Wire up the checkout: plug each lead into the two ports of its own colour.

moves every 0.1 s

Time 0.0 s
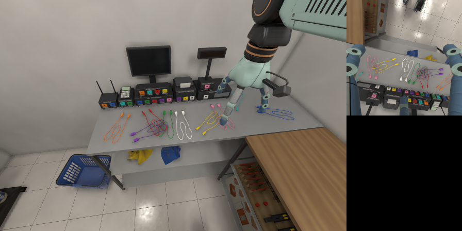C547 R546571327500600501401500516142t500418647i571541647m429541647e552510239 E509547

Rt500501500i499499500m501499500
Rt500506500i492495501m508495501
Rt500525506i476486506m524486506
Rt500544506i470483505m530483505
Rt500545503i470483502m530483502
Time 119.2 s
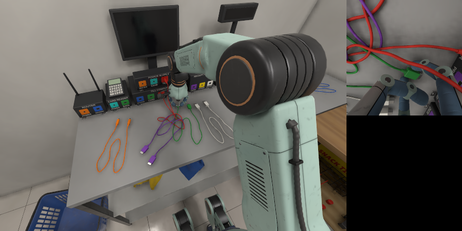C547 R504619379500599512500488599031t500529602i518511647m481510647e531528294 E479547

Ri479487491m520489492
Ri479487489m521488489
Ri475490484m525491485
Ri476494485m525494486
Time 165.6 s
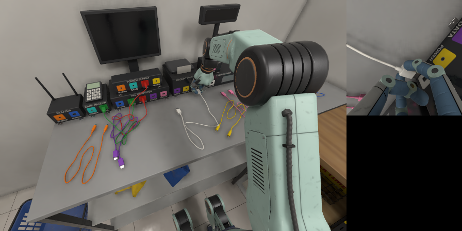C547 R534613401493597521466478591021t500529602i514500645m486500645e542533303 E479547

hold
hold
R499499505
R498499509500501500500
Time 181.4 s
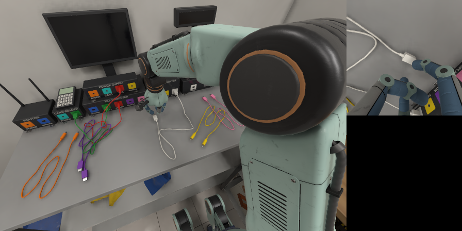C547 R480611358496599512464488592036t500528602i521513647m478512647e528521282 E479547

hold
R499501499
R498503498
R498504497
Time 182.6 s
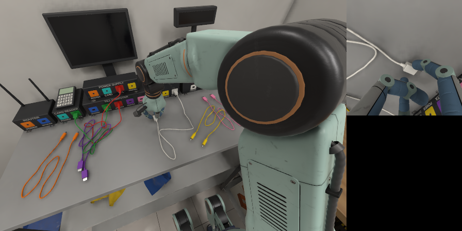C547 R478616355496599512463488592036t500528602i521513647m478512647e528521282 E479547

R500506499
R500506500
R500505500
R500505500
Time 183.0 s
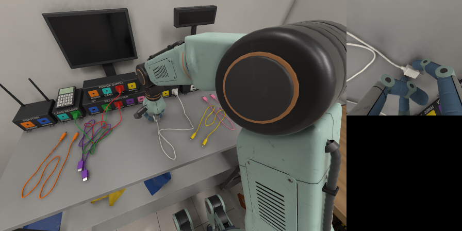C547 R478618355495599512463488592036t500528602i521513647m478512647e527522283 E479547

R500504500
R500504500
R500504500
R500504500
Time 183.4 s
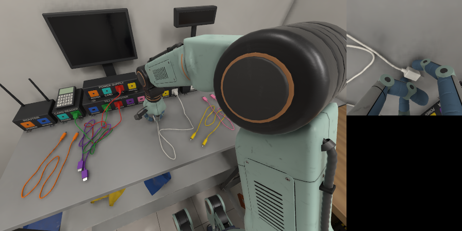C547 R478619355495599512463487592036t500528602i521512646m478512646e527522283 E479547

R500500500
Rm500501501
Ri500500501
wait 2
Ri500499500
Ri500499499m500500499
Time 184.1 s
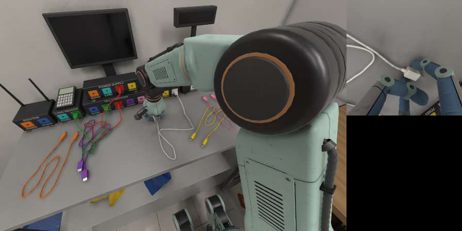C547 R478619355495599512463488592036t500528602i521512647m479512647e527522283 E479547

R500500500
Ri501499499m500500498
R500499500i501500500m500500499
Rm500500501
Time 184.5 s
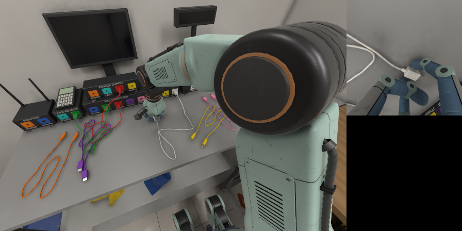C547 R478619355496599512463488592035t500528602i522511646m479512645e527522283 E479547

hold
Rm500500501
Ri496499500m503498500
Ri482490496m519489495
Ri480489493m520488492
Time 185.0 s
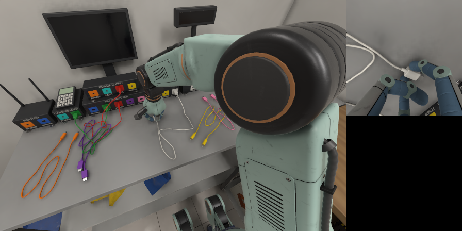C547 R478619355496599512463488592025t500528602i515507646m485508646e527522283 E479547

Ri480489491m520488490
Ri476491486m524490485
hold
Ri476496487m524495486
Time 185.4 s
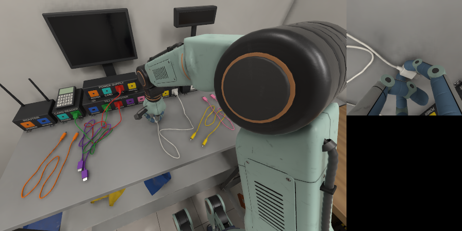C547 R478619355495599512463488592021t500528602i514500645m486500644e527522283 E479547

Rm524497487
hold
hold
R500494500
R502486501500502500500
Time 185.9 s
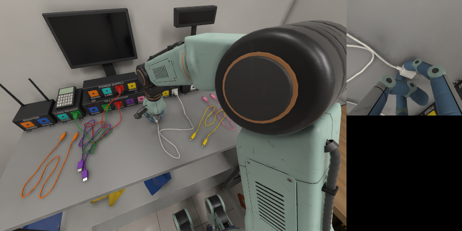C547 R478617355495599512464488592021t500528602i514500645m486500644e527522283 E479547

R509476504500508500500
R518469509500515500500
R529473515500522500500
R539480520500528500500
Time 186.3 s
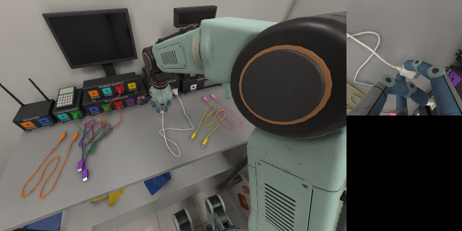C547 R488606360498599512489488599021t500528602i514500645m486500644e531519280 E479547

R545487523500532499500
R545492523500531499500
R546497523500531499500
R547498524500531499500
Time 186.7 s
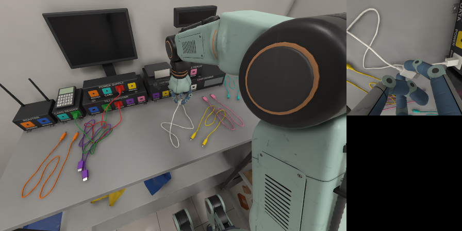C547 R508603369504599511535488593021t500528602i514500645m486500644e534520283 E479547

R546499524500528499500
R547501524501523499500
R546502523501513500500
R546503522500505500500
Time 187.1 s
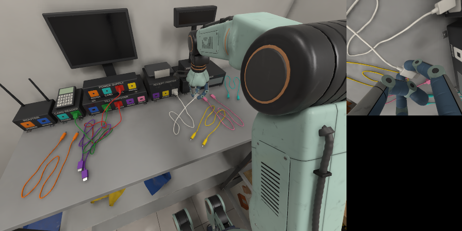C547 R528603380507599510559488580021t500528602i514500645m486500644e537523289 E479547

R546505523
R544508522
R538508518
R530507514
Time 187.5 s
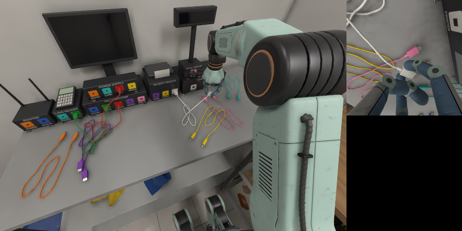C547 R544606387507599509560489579021t500528602i514500645m486500644e542527296 E479547

R520505510
R510504506501498499500
R499503503502491499500
R490503500502483499500
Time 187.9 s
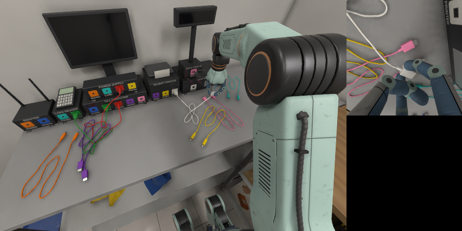C547 R549608390507599511552487584021t500528602i514500645m486500644e544529299 E479547

R484503500502476499500
R481504501503470499500
R480505502503468499500
R480506504503467500500
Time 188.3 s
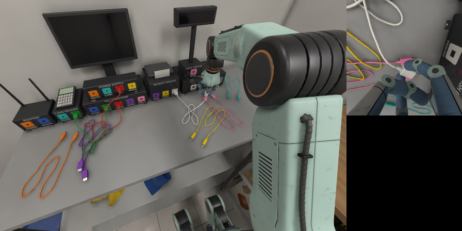C547 R542609391503599517516483597021t500528602i514500645m486500644e542527296 E479547

R482506507503468501500
R484505510503469501500
R487504513503473501500
R490505514502480501500
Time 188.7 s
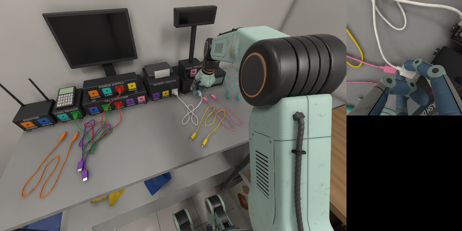C547 R534612396493598521469478593021t500528602i514500645m486500644e542529299 E479547

R494503513502489500500
R496502509
R498501505
hold
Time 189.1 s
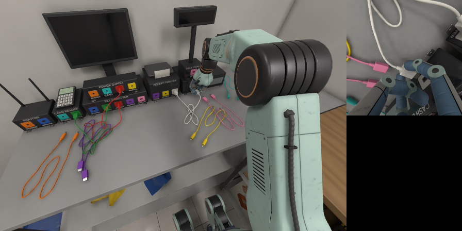C547 R532613400492597521463477590021t500528602i514500645m486500644e541532302 E479547

hold
hold
R499499504499500501500
R498499508
R498500509
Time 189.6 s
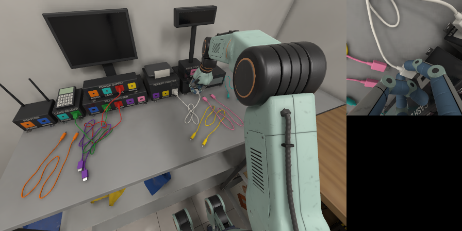C547 R532613401491597521464478590021t500528602i514500645m486500644e541533304 E479547

R498500506
R499500505
R499500504
R498499504
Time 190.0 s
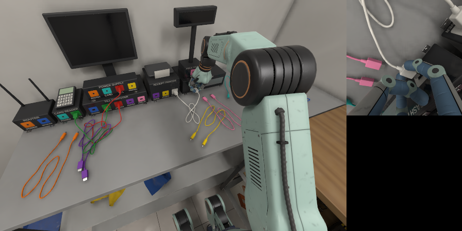C547 R531613404491597521464478590021t500528602i514500645m486500644e541535306 E479547

R498500504500500501500
R498500505501500501500
R499499505502500501500
R499499504503500501500
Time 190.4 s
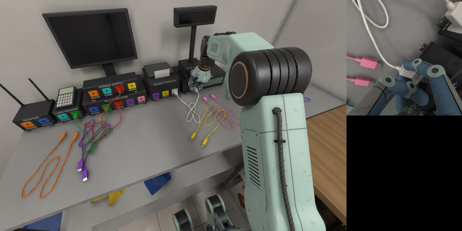C547 R531612405490597522464476590021t500528602i514499644m486499644e541536307 E479547

R499500503503501501500
hold
R499500502
hold
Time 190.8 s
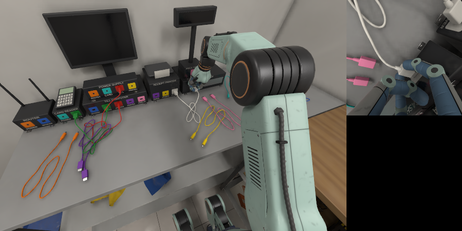C547 R530612406490597524465474590022t500528602i514497644m486498644e541536306 E479547

hold
R499501502502500501500
R499501504503500501500
R498500504503500501500
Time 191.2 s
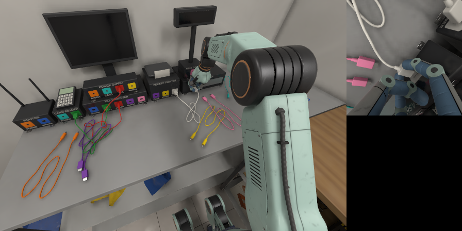C547 R530612407489596526465471589022t500528602i514496643m486497643e541535306 E479547

R497500504503500501500
R498499505503500501500
R499498505503500501500
R500499505
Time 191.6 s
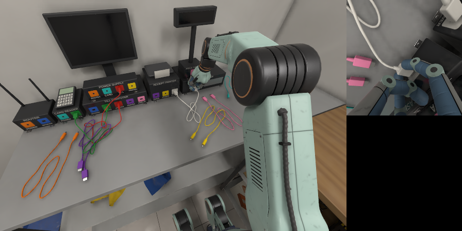C547 R530612408488595530465468588022t500528602i514495643m486495643e542534305 E479547

R500502504502500501500
R499504504
R498504504502500500500
R497501504502500500500
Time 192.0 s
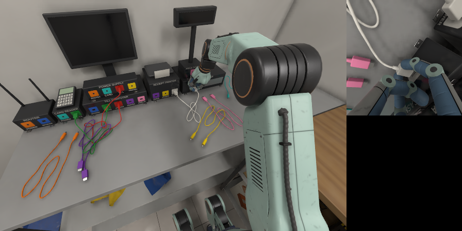C547 R530613408487594531465466587023t500528602i514494643m486495643e542534305 E479547

R496498504502500501500
R497497504502500501500t500500501
R499497505502500501500m524504489
R499500506503500501500
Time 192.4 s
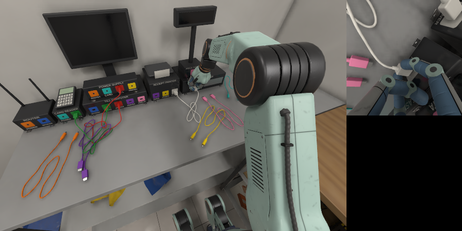C547 R530612409486593533466464587023t500528603i514493642m486494642e542533304 E479547

R499502506
R498502505m523505490
R497502504
hold
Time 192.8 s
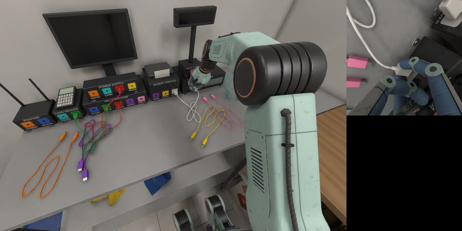C547 R530612409486593534466463586024t500528602i514492642m486493642e542533304 E479547

Rt500498494
Rt500496496
Rt500498496
Rt500501503
Rt500503504
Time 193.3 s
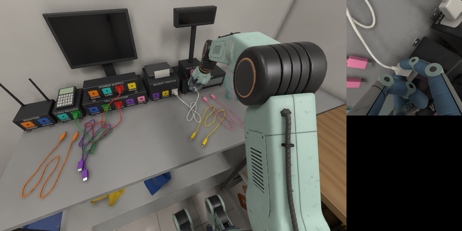C547 R529612409486593534466463586022t500526598i514492642m486493642e542533304 E479547

Rt500502504
R497501504
R496501504
R497499504
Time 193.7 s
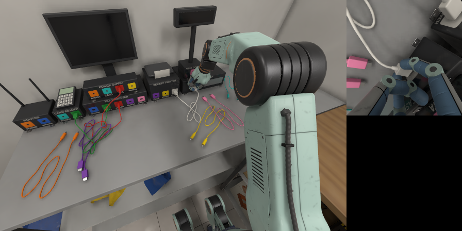C547 R529612409486593534466463586024t500528602i514492642m486493642e541533304 E479547

R498498505
R499500505502500500500
R499502505
R498504505
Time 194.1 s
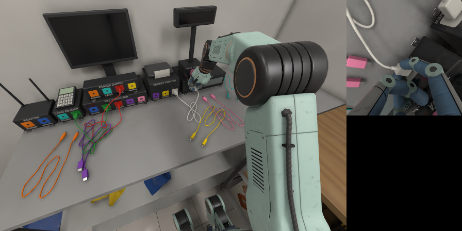C547 R529612409486592535466462586024t500528602i514492642m486493642e542533304 E479547

R497504505501500501500
R496502504
R496500505t500499501
R497498505501500500500t500498498
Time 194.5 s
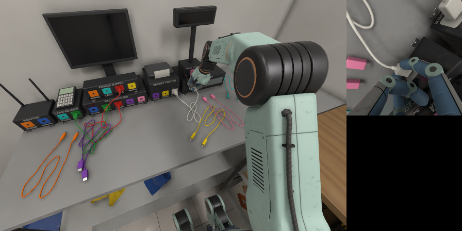C547 R529613409485592536466461586024t500528602i514492642m486492642e541533303 E479547

R498497506t500496496
R499499506502500501500t500498495
R499502506t500501500
R498502505
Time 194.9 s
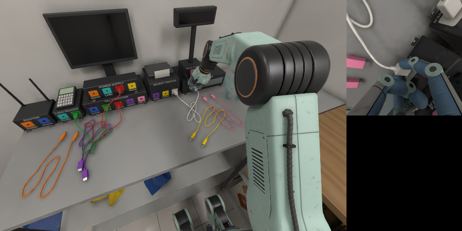C547 R529612410485592537466460585022t500526597i514491641m486492641e542533303 E479547

R497503505
R497502505
hold
hold
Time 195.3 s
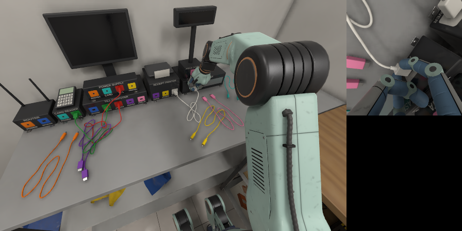C547 R529612410485592537466460585024t500527599i514491641m486492641e542533303 E479547

R496501504
R496501503500500500500
R497499504
R498498505
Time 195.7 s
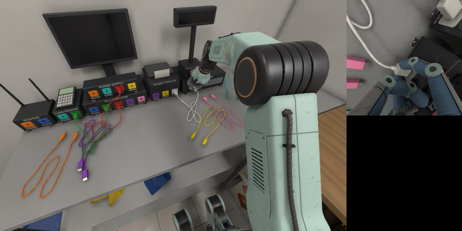C547 R529612409485592536466461586024t500527599i514492641m486492641e542533303 E479547

R498500505
R499502505502500500500
R498504505
R497504505
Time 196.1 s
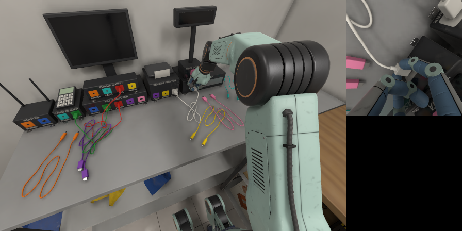C547 R529613410485592537466460585024t500527599i514491641m486492641e542532303 E479547

R496503505
R496500504501500501500
R497498505
R498498505
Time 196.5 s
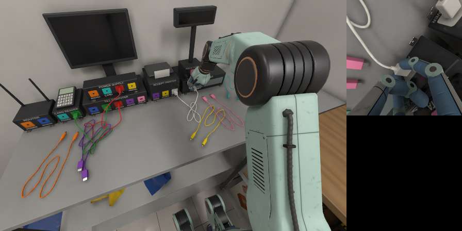C547 R529612410484591537467459585024t500527600i514492641m486492641e542532303 E479547

R499500505502500500500
R499502505
R498502504
R497502504
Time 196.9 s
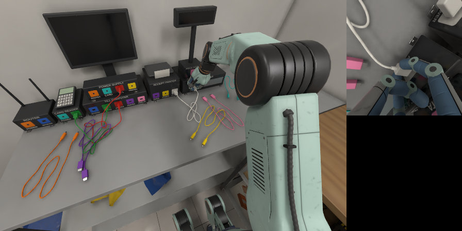C547 R529612410485591539467458585024t500528599i514492641m486492641e542532303 E479547

hold
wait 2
R499501502
R499501500
R500501499
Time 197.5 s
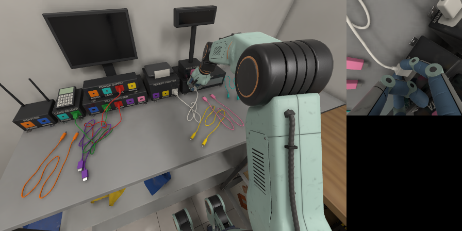C547 R529612409485591539467458584023t500527600i513493642m486494642e542532302 E479547

R500501498
R501501497
R501501497
R500500498
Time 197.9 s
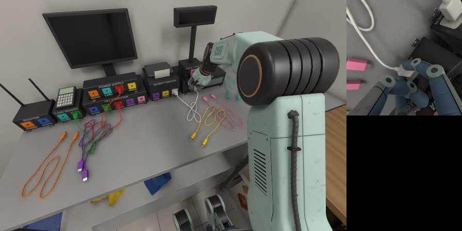C547 R529612408484591539467458584021t500527599i513498644m486498644e542531301 E479547

hold
hold
Rt500501503i497502497m504503497
Ri512507498m488507498
hold
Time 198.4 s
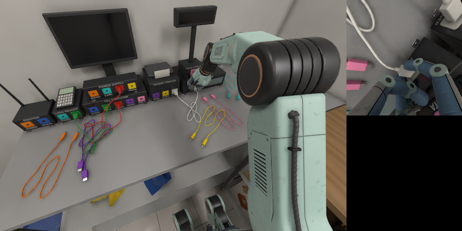C547 R529613408484591539467458584027t500528602i518501642m481502642e542531300 E479547

R500500500i512507497m488507497
Ri508508502m492508502
Ri501506504m500506504
Ri497505505m504505505
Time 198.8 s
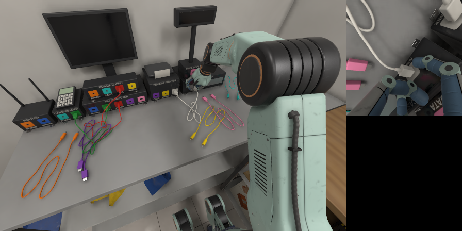C547 R529613408484591539467458584042t500529602i527509643m472509643e542531300 E479547

Ri495502503m508503504
Rm512505503
Rm513506503
Rm511506501
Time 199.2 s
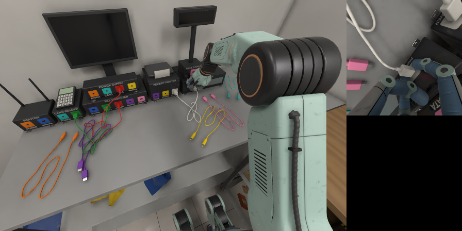C547 R530613408484591539467458584033t500529602i522511646m483512648e542530300 E479547

Rm505506500
R499499501m498505497
R500495498m488506497
R502489495499500500500m486504497
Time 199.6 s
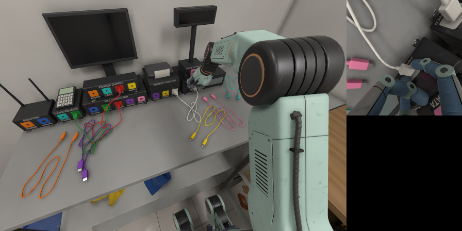C547 R530611407484591539467458584036t500529602i522511646m480514646e542530300 E479547

R508480489495502498500m485501496
R515473484490505496500m494498499
R522471482486509495500i500501500m503498501
R526473482483510495500m508498503
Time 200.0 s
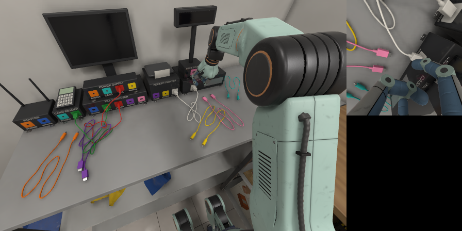C547 R537600400492596525474473593040t500528602i522512646m472514645e543528298 E479547

R525477484485509496500
R521482487489507497500m505499501
R515488491493504498500i499500500
R509493495
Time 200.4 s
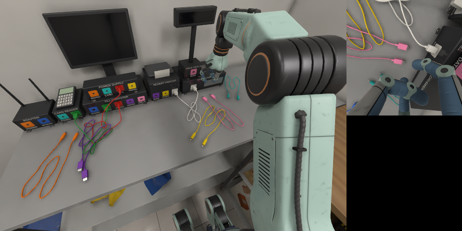C547 R545593394497599512481488597036t500529602i522512646m478512647e545530300 E479547

R503497498
R501499499
R500500500
hold
R500501500
